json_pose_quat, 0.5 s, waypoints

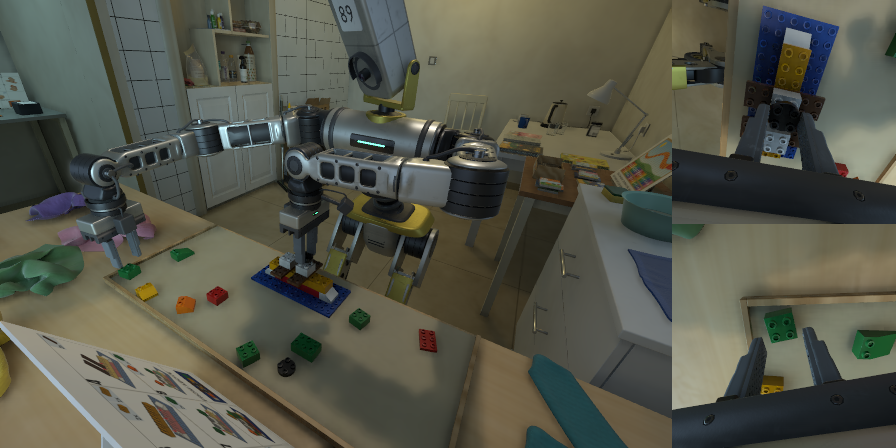R 547 -392 61, -1 0 -100, -98 -19 0, 38. L 354 -21 108, 0 0 -100, 100 0 0, 30. Base. Camera 802 302 493, -76 -43 -49, -51 86 5
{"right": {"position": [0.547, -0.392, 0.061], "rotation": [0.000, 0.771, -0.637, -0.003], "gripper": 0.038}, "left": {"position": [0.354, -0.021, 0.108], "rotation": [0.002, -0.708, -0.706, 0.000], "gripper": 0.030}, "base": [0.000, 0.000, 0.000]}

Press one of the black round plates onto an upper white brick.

{"right": {"position": [0.549, -0.395, 0.061], "rotation": [0.001, 0.771, -0.637, 0.000]}, "left": {"position": [0.354, -0.021, 0.104], "rotation": [0.002, -0.709, -0.705, 0.001], "gripper": 0.000}}
